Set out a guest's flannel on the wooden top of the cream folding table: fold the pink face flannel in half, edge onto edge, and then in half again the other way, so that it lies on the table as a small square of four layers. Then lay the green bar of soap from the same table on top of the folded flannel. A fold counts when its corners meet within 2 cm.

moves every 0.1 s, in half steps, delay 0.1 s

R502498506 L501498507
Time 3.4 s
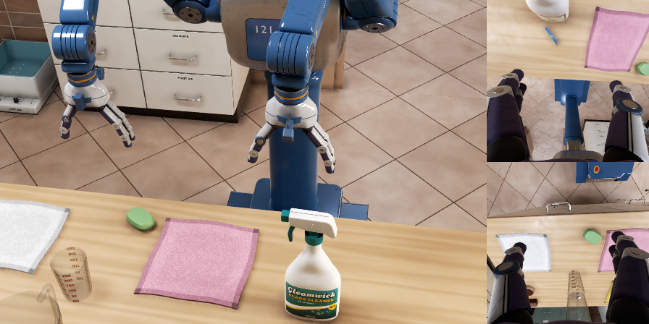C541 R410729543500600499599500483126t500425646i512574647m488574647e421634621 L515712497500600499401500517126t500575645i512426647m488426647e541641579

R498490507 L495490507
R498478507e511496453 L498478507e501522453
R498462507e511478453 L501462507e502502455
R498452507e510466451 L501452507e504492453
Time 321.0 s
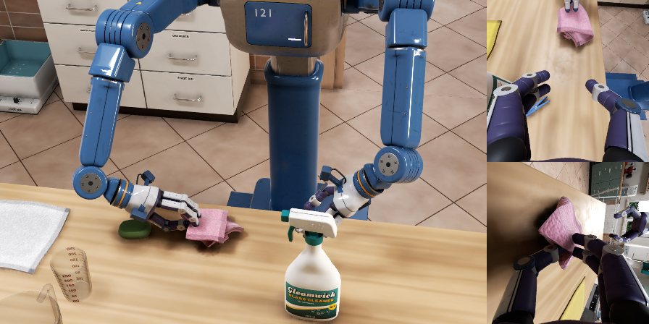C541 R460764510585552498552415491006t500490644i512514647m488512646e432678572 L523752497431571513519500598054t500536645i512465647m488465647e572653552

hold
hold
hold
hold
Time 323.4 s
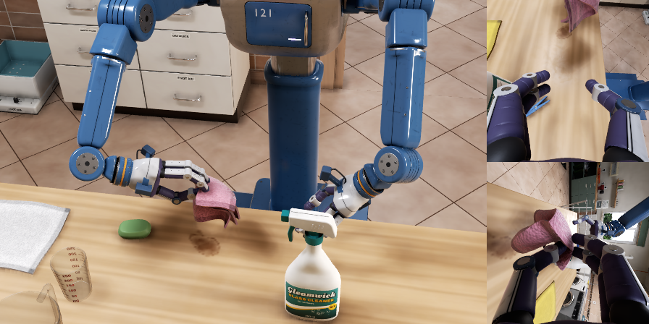C541 R468737508594535506535406497006t500490644i512514647m488512646e434668573 L523752497431571513519500598054t500536645i512465647m488465647e572652552

R517472509503494485500
R513484513504496489500
hold
hold
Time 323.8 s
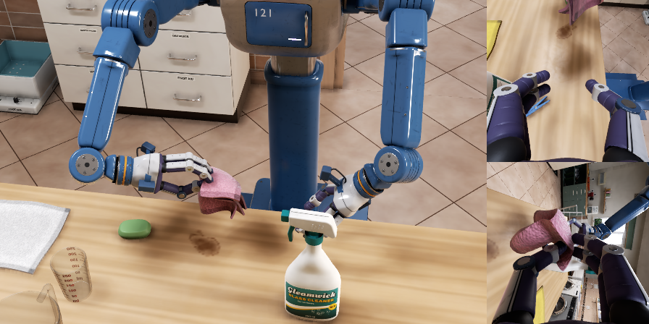C541 R471731507596527510527404499006t500490644i512513646m488512646e436670571 L523752497431571513519500598054t500536645i512465647m488465647e572652552

hold
hold
hold
hold
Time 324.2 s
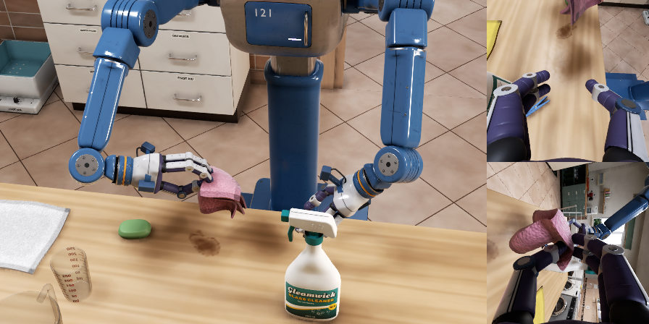C541 R471731507596527510527404499006t500490644i512513646m488512646e436671571 L523752497431571513519500598054t500536645i512465647m488465647e572652552

hold
hold
hold
hold
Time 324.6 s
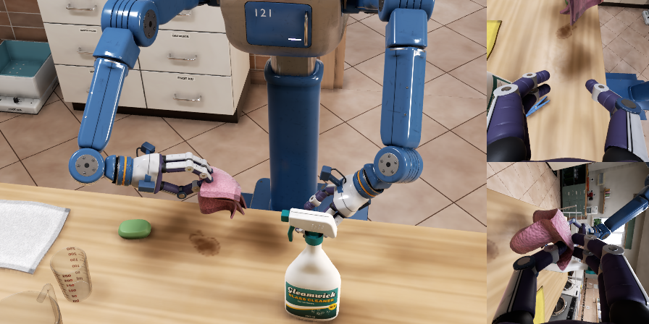C541 R470731507596527510527404499006t500490644i512513646m488512646e436671571 L523752497431571513519500598054t500536645i512465647m488465647e572652552

hold
hold
hold
hold
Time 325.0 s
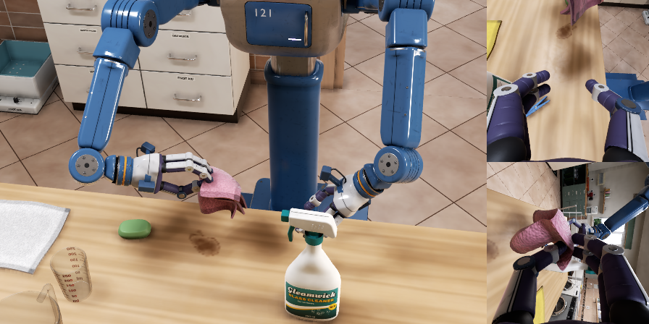C541 R470731507596527510527404499006t500490644i512513646m488512646e436671571 L523752497431571513519500598054t500536645i512465647m488465647e572652552

hold
hold
hold
R506502518503498500500 L499496508502500506500t500499500i500501500m500501500
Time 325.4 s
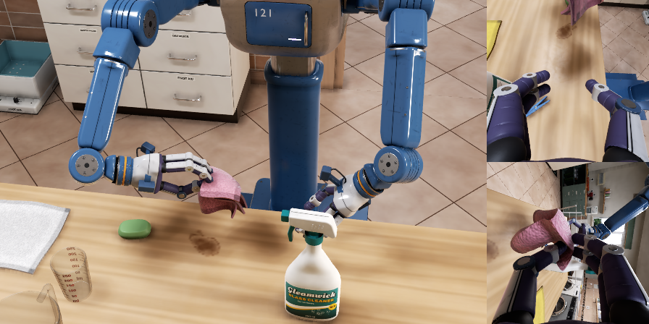C541 R470731507596527510527404499006t500490644i512513646m488512646e436671571 L523752497431571513519500598054t500536645i512465647m488465647e572652552

R509498521503496500500 L497494512504500512500t500498500i500502500m500502500
R510496523503494500500 L497492515507500515500t500499500i500501500m500501500
R511498524504492502500 L498494517508502517500t500498500i500502500m500502500
R511498524506492501500 L497494515508502517500i500501500m500501500
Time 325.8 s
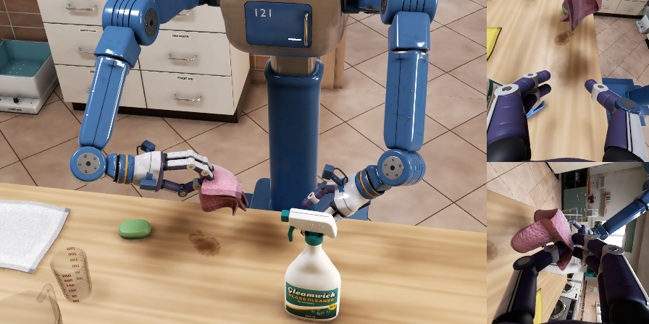C541 R471730508595528513529404501006t500490644i512513646m488512646e436670571 L522751499425565516519498598052t500535645i512466647m488466647e573654551

R513498526506492501500 L497494515508502517500t500498500i500502500m500502500
R513498526506492501500 L495492517508500517500
R513498526506494501500 L495492517507500515500t500498500i500502500m500502500
R512500528506494501500 L495492517508500517500
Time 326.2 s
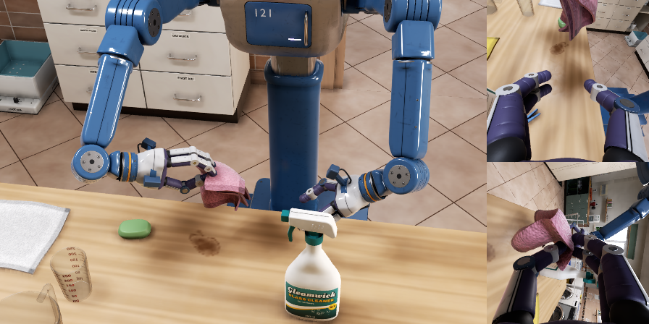C541 R472729509593530519531405503006t500490644i512513646m488512646e438670571 L521749501419555520521495598049t500534645i512467647m488467647e575657550

R512500528506492501500 L497494515508502517500t500498500i500502500m500502500
R511500527506492501500 L497494515510502515500t500498500
R511500527506492501500 L497492515508502514500t500499500i500501500
R512498528506494501500 L495492517507500515500
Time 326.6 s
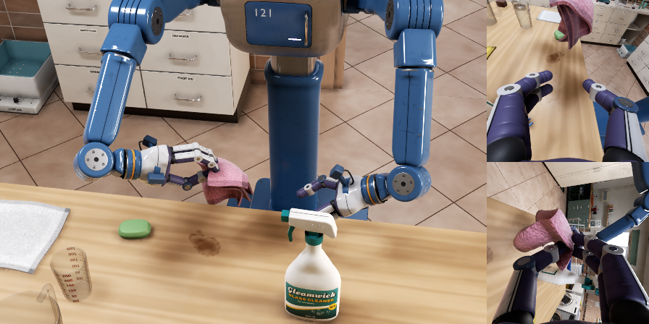C541 R474728510592532524532405504006t500489644i512513646m488511646e439669571 L519748504414544525523491597046t500532645i512469647m488469647e576661549

R514498530506494501500 L495492517507500515500
R514500530507492502500 L495492517508502517500
R514502530507492502500 L497494515508502517500
R512502528507492499500 L497496515508500517500
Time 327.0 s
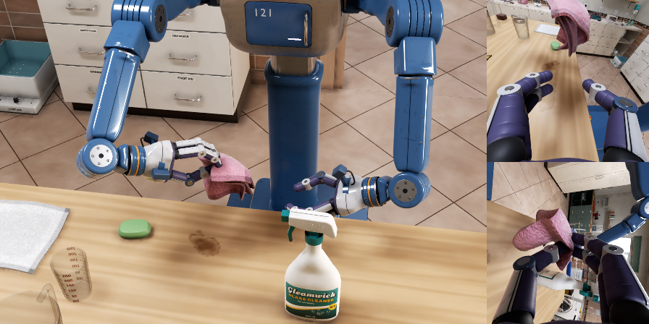C541 R475726512589535529534406507006t500489644i512513646m488511645e441668570 L518747506410533528525489596045t500532645i512469647m488469647e576664548

R511500530507494499500 L496494514508500517500
R512500531508492501500 L495494517508502517500
R512500531507492502500 L495492517507502515500
R513502533507492499500 L494494518508500514500
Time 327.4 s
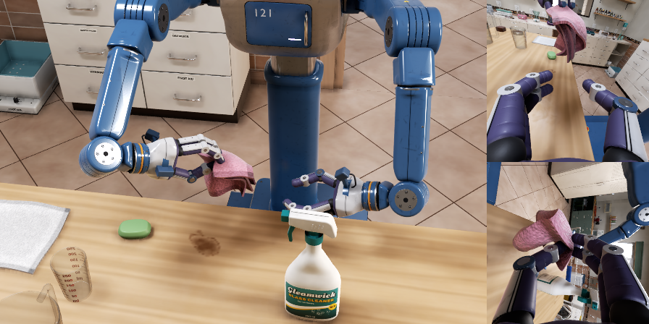C541 R476724513587536534536407509006t500489644i512513646m488511645e443667570 L517746509407521531528486595045t500532645i512469647m488469647e576668546

R513502533507494499500 L495492517508500514500
R512502531508494501500 L495494517508502517500
R512500531507494502500 L495494517508502517500
R512502531508492501500 L495494517507500515500
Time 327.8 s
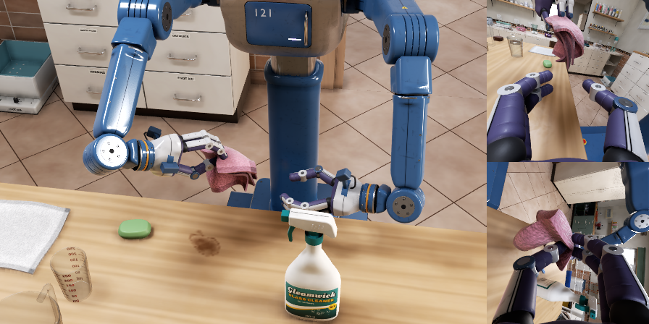C541 R477723515584538538537408511006t500489644i512513646m488511645e445666570 L515744511406509532531484594045t500532645i512469647m488469647e575672545

R513502533507492499500 L495494517508500514500
R513504533507494499500 L497494515508500514500
R510502533508496501500 L496494514507502512500
L497496510503500508500
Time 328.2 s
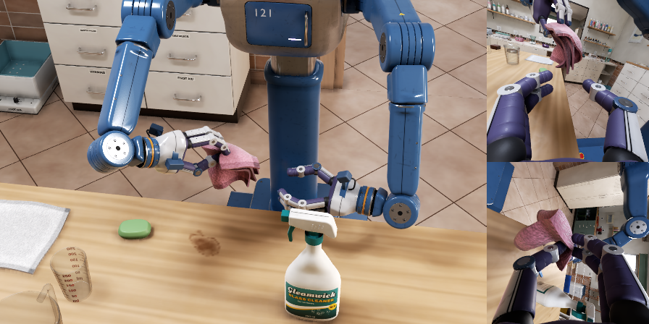C541 R479722516582540542538408513006t500489644i512513646m488511645e446666570 L514743514406498533533482593045t500532645i512469647m488469647e573676545

R507508528509498498500
hold
hold
hold
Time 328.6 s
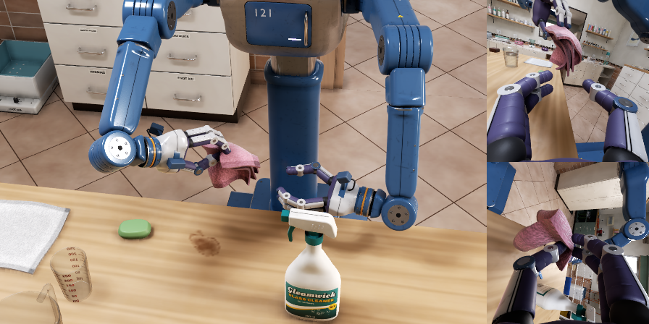C541 R479722517581540544538408513006t500489644i512513646m488511645e447666570 L514743514406495533534481592045t500532645i512469647m488469647e573677545

hold
R506508526
hold
hold
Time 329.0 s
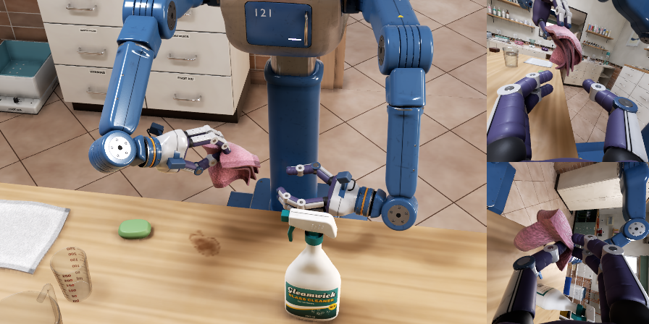C541 R479721517581540544538408513006t500489644i512513646m488511645e447666570 L514743514406495533534481592045t500532645i512469647m488469647e573677545

hold
R506508526
hold
hold
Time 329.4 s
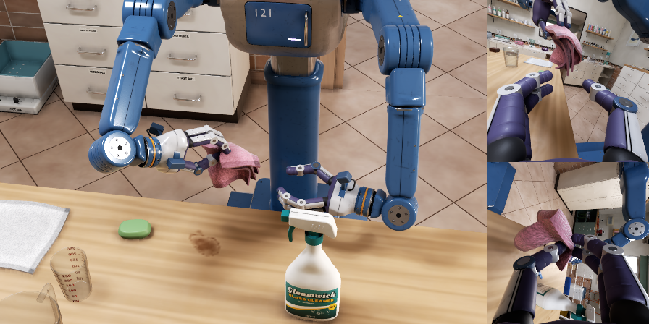C541 R479721517581540544538408513006t500489644i512513646m488511645e447666570 L514743514406495533534481592045t500532645i512469647m488469647e573677545

hold
L499498506500500500500t500499500i500501500m500501500
L493498508502502503500t500495500i500505500m500505500
L486498511506502508500
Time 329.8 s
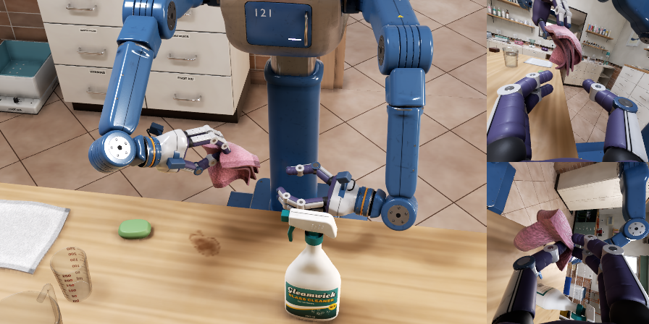C541 R479721517581540544538408513006t500489644i512513646m488511645e447666570 L514743514406495533534481592045t500531645i512469647m488469647e573677545

L480498513507502509500t500495500i500505500m500505500
L480498513507502509500t500498500i500502500m500502500
L480500513507502509500t500498500i500502500m500502500
L480500513509502511500t500498500
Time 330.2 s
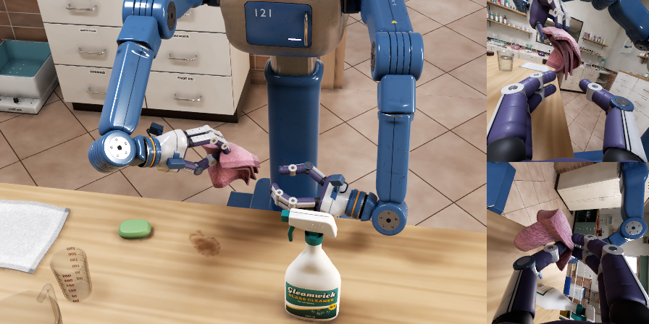C541 R479721517581540544538408513006t500489644i512513646m488511645e447666570 L510743516407487535537479590035t500526645i512474647m488474647e569681544

L480498513509502511500i500502500m500502500
L480498513509502508500
L480500513508502507500t500501500
L483500514506502508500t500501500
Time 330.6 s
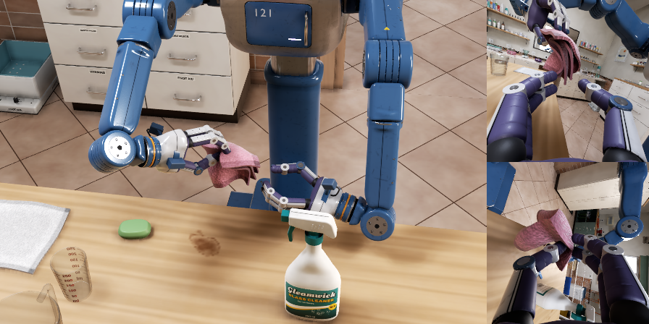C541 R479721517581540544538408513006t500489644i512513646m488511645e447666570 L505743518409478536540476588031t500524645i512476647m488476647e565685544

L490498510
hold
hold
hold
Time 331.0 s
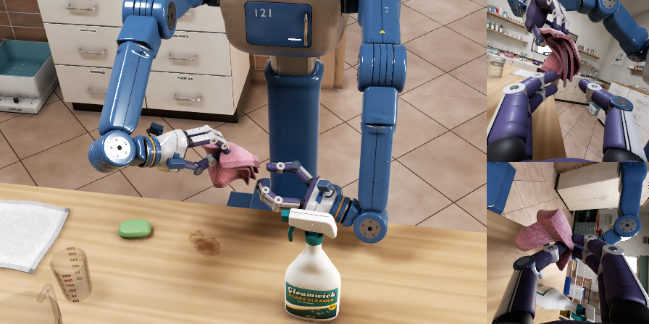C541 R479721517581540544538408513006t500489644i512513646m488511645e447666570 L503743519410475536542475587032t500525645i512476647m488476647e562687544

hold
L493496508
L486494511
L480492513
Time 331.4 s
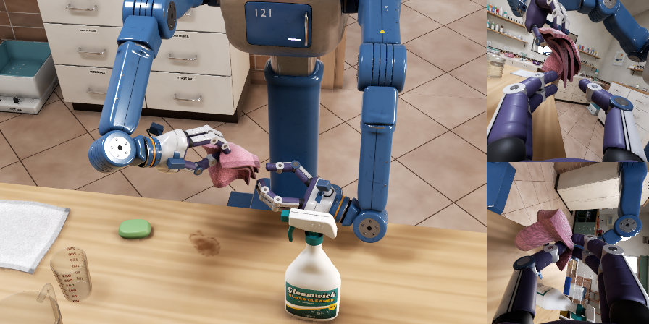C541 R479721517581540544538408513006t500489644i512513646m488511645e447666570 L502743519410475536542475587032t500525645i512476647m488476647e562687545

L480492513
L480492511
L480492511
L482492512
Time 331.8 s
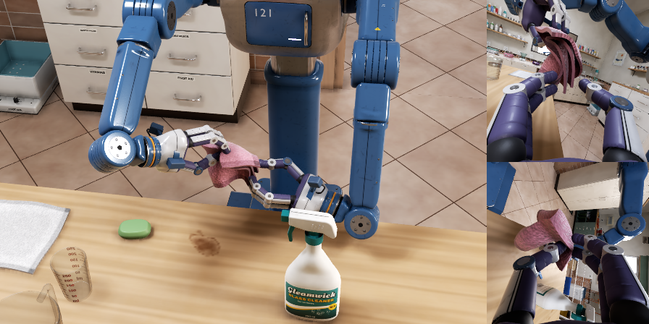C541 R479721517581540544538408513006t500489644i512513646m488511645e447666570 L498741521410475536542475587032t500525645i512476647m488476647e559686545

L484494512
L490496510
hold
L501496504
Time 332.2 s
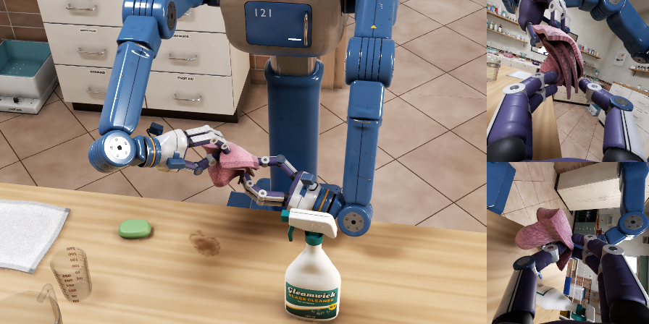C541 R479721517581540544538408513006t500489644i512513646m488511645e447666570 L495741522410475536542475587032t500525645i512476647m488476647e557684546

hold
hold
hold
hold
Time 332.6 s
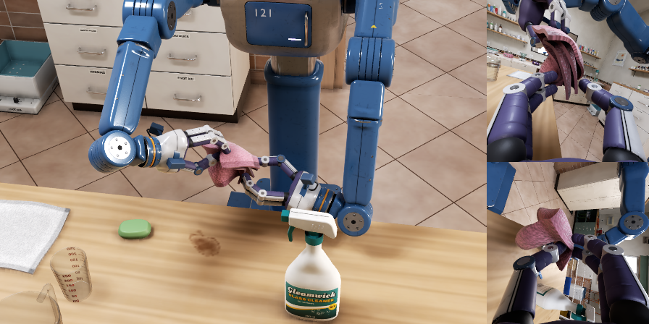C541 R479721517581540544538408513006t500489644i512513646m488511645e447666570 L495741522410475536542475587032t500525645i512476647m488476647e557684546

L501498507t500495500i500505500m500505500
L500498510
L500498510i500505500m500505500
Lt500495500i500505500m500505500
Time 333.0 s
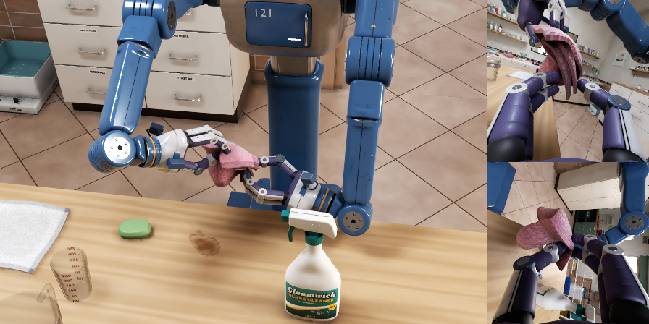C541 R479721517581540544538408513006t500489644i512513646m488511645e447666570 L495741523410475536542475588025t500521645i512480647m488480647e557684546

Lt500495500i500505500m500505500
Li500505500m500505500
Lt500495500i500505500m500505500
Lt500495500i500505500m500505500
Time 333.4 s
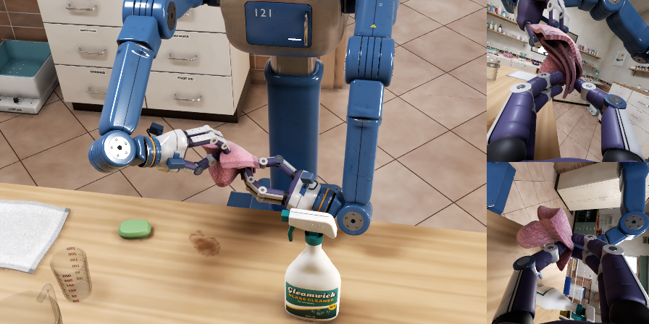C541 R479721517581540544538408513006t500489644i512513646m488511645e447666570 L495741523410475536542475587014t500517645i512485647m488485647e556684546

Li500505500m500505500
Lt500495500i500505500m500505500
Lt500495500i500506500m500505500
Lt500495500i500506500m500506500
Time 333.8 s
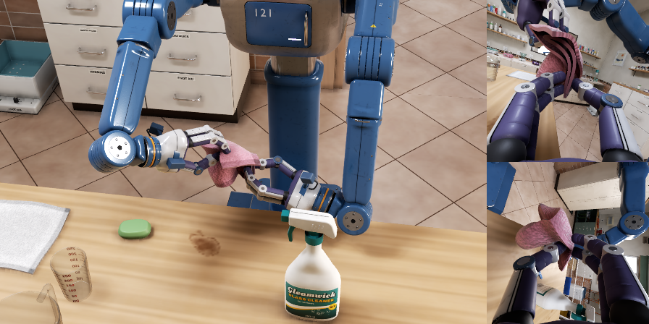C541 R479721517581540544538408513006t500489644i512513646m488511645e447666570 L495741523410475536542475587006t500513646i512489647m488490647e556684546

Lt500494499i500507499m500506499
Lt500498499i500508499m500507499
Li500509498m500508499
Li500504498
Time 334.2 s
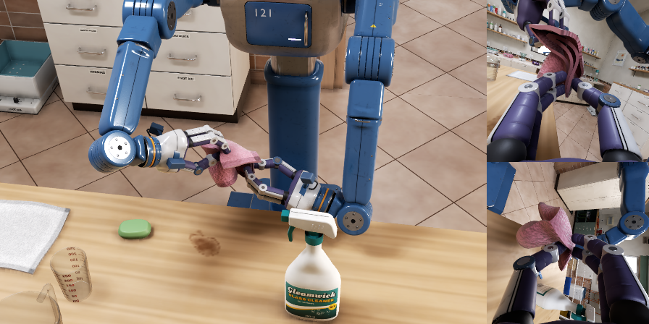C541 R479721517581540544538408513006t500489644i512513646m488511645e447666570 L495741523410475536542475587004t500513647i512491649m488493648e556684546

Lt500492497i500506497m500504498
Lt500487495i500508496m500505496
Lt500487495i500509496m500506496
hold
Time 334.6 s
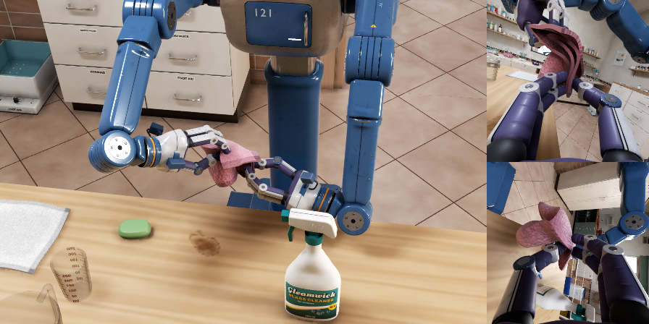C541 R479721517581540544538408513006t500489644i512513646m488511645e447666570 L495741523410475536542475587003t500513647i512492648m488494647e556684546

hold
hold
hold
hold
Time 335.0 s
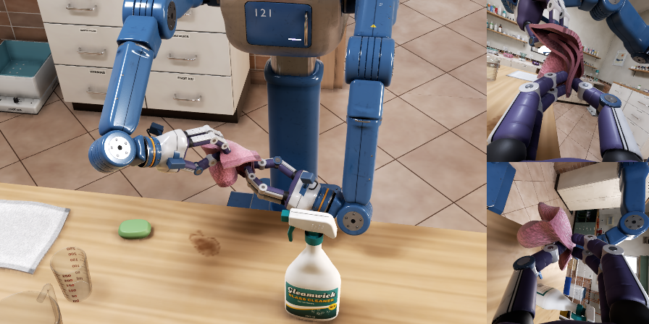C541 R479721517581540544538408513006t500489644i512513646m488511645e447666570 L495741523410475536542475587003t500513647i512492648m488494647e556684546

R504508525507502499500
R500504523 L506494501498500494500
R496498521509504498500 L508490497493498488500
R493496521508506497500 L509486493490498485500
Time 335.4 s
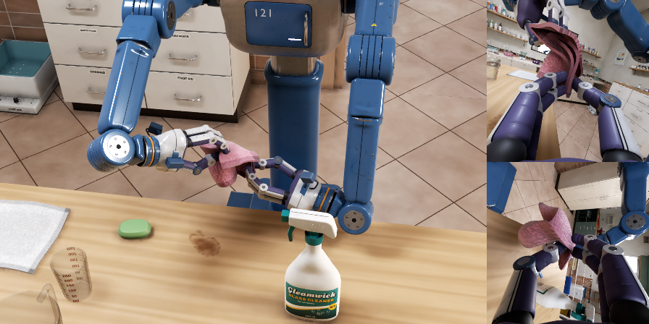C541 R478721516581540543539409514006t500489644i512513646m488511645e447666570 L496740522409477536541475588003t500513647i512492648m488494647e557683546

R492494522508506497500 L509484493489498483500
R492494522509506498500 L511484491491498482500
R493496521 L511484491491498482500
R493498521510506497500 L511484491491500482500
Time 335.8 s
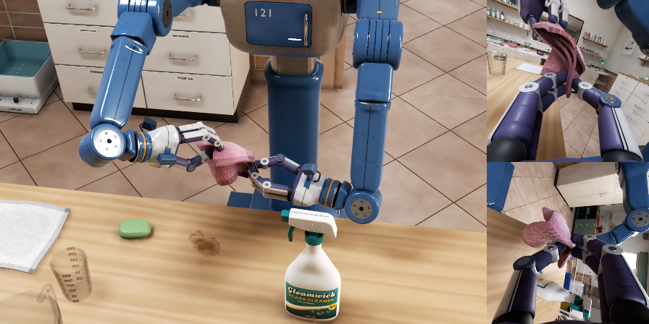C541 R475718515582540540539409512005t500489644i512512646m488511645e445665570 L497738519407491535536476590003t500513647i512491648m488494647e560675546

R492500522 L511484491489500483500
R490500523509506498500 L508482491489498483500
R491504525509506498500 L508482491489498480500
R494504525509506498500 L509480493489498480500
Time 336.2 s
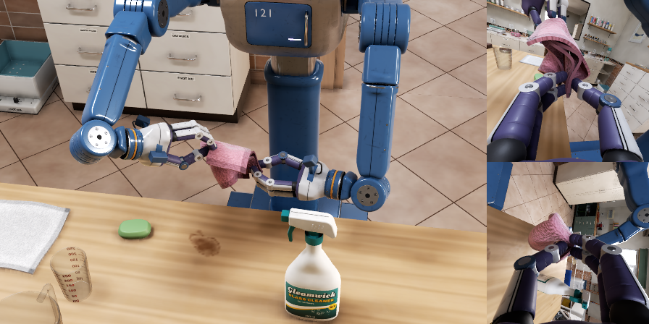C541 R472715513584540538539409511002t500491644i512510645m488510645e443665571 L499735517406505535533478592003t500512647i512492648m488494647e562666548

R494506525509506498500 L509480493489500483500
R493508526 L510480490489500483500
R491510525509504498500 L510480490491498482500
R491512525510506497500 L509480493491498482500
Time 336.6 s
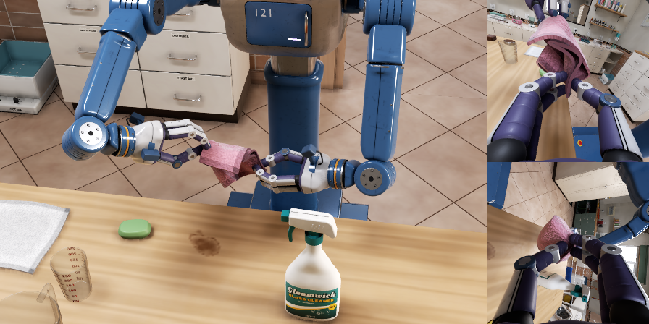C541 R469714513584540535540409510002t500491644i512510645m488510645e441664572 L501732514408519533530481594003t500512646i512492648m488494647e564658550

R493512526 L508478494489498483500
R493514526508506497500 L507476492489500483500
R494516525 L508476491491500482500
R496518527508506497500 L507478492491498482500
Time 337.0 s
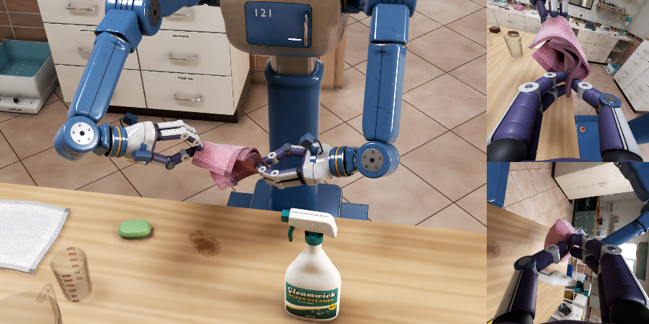C541 R466715512586540532539408508002t500491644i512510645m488510645e439665572 L502728512411533531527484595003t500512646i512492648m488494647e565650554

R498520527 L508478494489498483500
R500520526509506498500 L508476494489498483500
R501522524509506498500 L505476493491498482500
R503524523509506498500 L505476493491498482500
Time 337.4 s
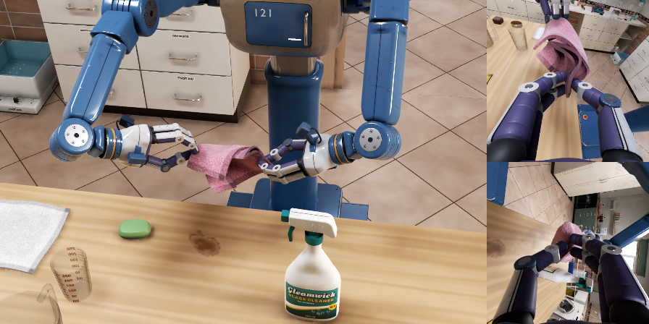C541 R464716512587540530540409507002t500491644i512510645m488510645e437665572 L504724509415546527524488596002t500512646i512492648m488494647e565643558

R503528523508506497500 L505476493489500483500
R505530522508506497500 L505476493489500483500
R509532521 L505476496489498483500
R511534520509504498500 L505476496491498482500
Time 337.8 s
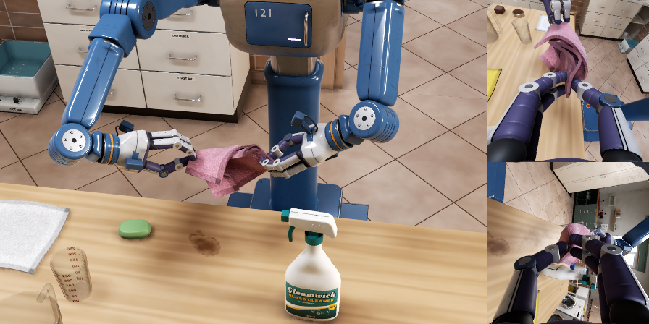C541 R463720511588540527540408506002t500491644i512510645m488511645e436667572 L505720507422558523522491597002t500512646i512492648m488493647e564637562

R513536520509506498500 L505474496491498482500
R515536522 L502474496489498483500
R515536522508506497500 L502474496489498483500
R515536522508506497500 L503476498491500482500
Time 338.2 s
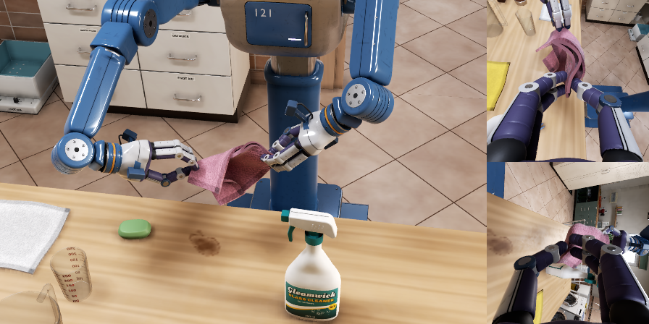C541 R464725509588540525540408505002t500491644i512510645m488511645e436670571 L506716505429568517520496598002t500512646i512492648m488493647e562632567

R513536523508506497500 L503476498491500482500
R513534523507506499500 L503478498490500485500
R511530524 L503478498491498489500
R510520525 L501488502495498494500
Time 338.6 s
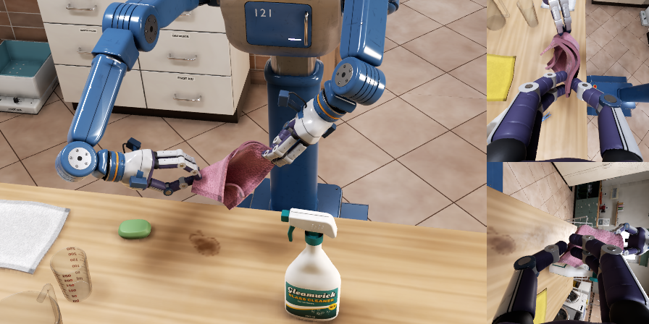C541 R464730508589540522540408503003t500491644i512510645m488511645e436673571 L506712504438577512519500598002t500512646i512492648m488493648e558628572

hold
L501498504
R511512530
hold
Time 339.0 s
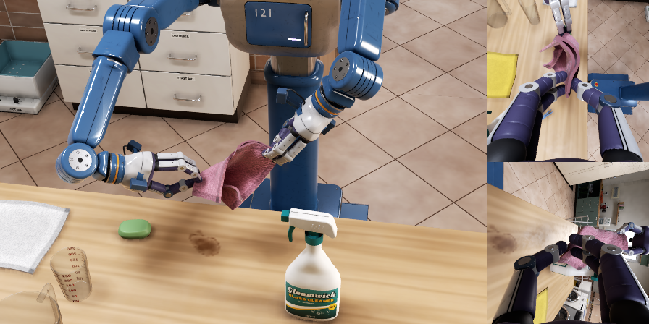C541 R464731507589540521541409504003t500491644i512510645m488511645e436674571 L507711503439579511518501598002t500512646i512492648m488493648e558627573

R510512533
R510512533510502497500 L501496507
hold
hold
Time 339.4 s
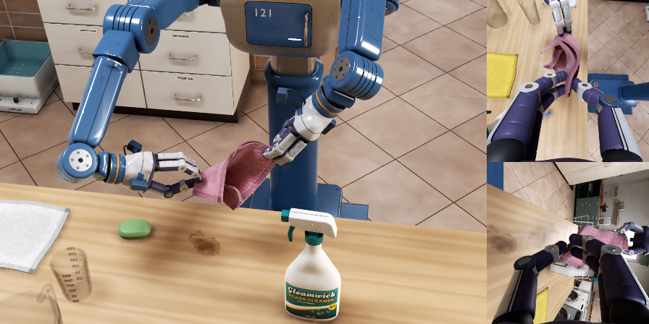C541 R465731507589540521541409503003t500491644i512510645m488511645e436674571 L507711503439579511518501598002t500512646i512492648m488493648e558627573

L499498506
hold
hold
hold
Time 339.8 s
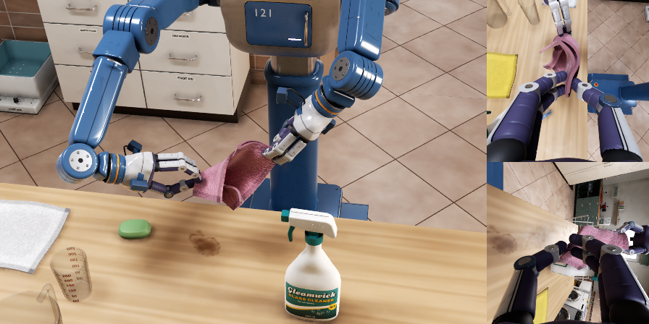C541 R465731507589540521540409503003t500491644i512510645m488511645e436674571 L506711504439579511518501598002t500512646i512492648m488493648e558627574

hold
hold
hold
hold
